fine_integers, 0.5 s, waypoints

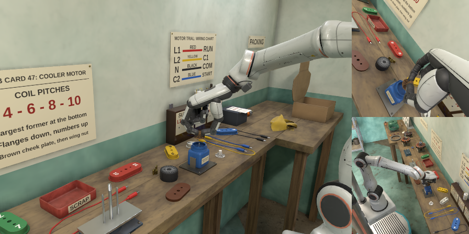R 478 -234 116, 8 1 -100, 98 19 8, 0, tips 24 53 154, 28 80 156, 9 64 89, -15 61 79, -31 60 72. Camera 267 637 448, 31 -91 -29, -94 -33 2
47843,-23372,11554,19694,23801,887,0,2384,5310,15379,2782,7953,15595,933,6428,8906,-1457,6113,7943,-3118,5987,7178

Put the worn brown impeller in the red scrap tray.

48724,-22257,11437,20304,23276,867,20,2820,7164,14377,2934,6306,14697,935,6431,8896,-1492,6158,7910,-3055,5979,7169
